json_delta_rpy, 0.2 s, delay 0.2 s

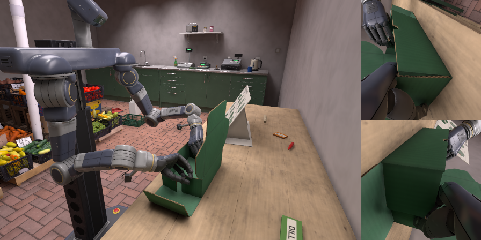R 518 -140 63, 85 -5 -53, 9 99 5, 0, tips 15 42 124, 22 53 126, 3 54 126, -12 43 119, -28 49 110. L 523 105 24, 55 -11 -83, 14 99 -4, 12, tips 10 -32 123, 21 -58 124, 4 -60 124, -12 -61 121, -28 -60 109. Base. Camera 672 -700 503, -29 89 -34, 95 31 1

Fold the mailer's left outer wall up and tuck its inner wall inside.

{"left": {"grip": 0.30, "thumb": {"thumb_x": 1.0, "thumb_y": 0.1, "thumb_z": 0.0}, "index": {"index_x": 0.0, "index_y": -1.1, "index_z": -0.2}, "little": {"little_x": 1.2, "little_y": -0.9, "little_z": 0.1}}}
